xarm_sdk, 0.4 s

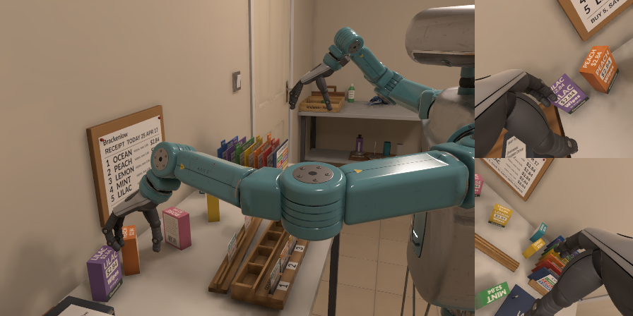R 458 -301 1175, 0 0 -100, 100 0 0, 96, tips 15 -12 123, 21 106 124, 4 106 125. L 697 335 988, 1 0 -100, -99 -15 -1, 68, tips 15 -5 124, 21 -88 126, 4 -88 125. Base. Camera 229 940 1406, 35 -89 -30, -93 -35 -3
right.set_servo_cartesian([457.8, -301.2, 1175.5, -180.0, 0.0, 90.0])
right.set_gripper_position(850)
right.move_thumb(15.0, -12.0, 123.1)
right.move_index(21.2, 105.6, 124.3)
right.move_middle(4.0, 106.3, 125.3)
left.set_servo_cartesian([697.3, 334.8, 988.0, -179.7, -0.2, -81.3])
left.set_gripper_position(600)
left.move_thumb(14.6, -5.2, 124.2)
left.move_index(20.8, -87.7, 125.7)
left.move_middle(3.8, -88.2, 125.1)
base.move(0.0, 0.0, 0.0)

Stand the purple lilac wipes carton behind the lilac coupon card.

right.set_servo_cartesian([457.8, -301.3, 1175.2, -180.0, 0.0, 90.0])
left.set_servo_cartesian([697.3, 334.8, 987.9, -179.7, -0.2, -81.4])
left.move_thumb(14.8, -4.8, 124.2)
left.move_index(20.7, -87.9, 125.7)
left.move_middle(3.9, -88.4, 125.1)
base.move(37.6, 0.9, 0.0)
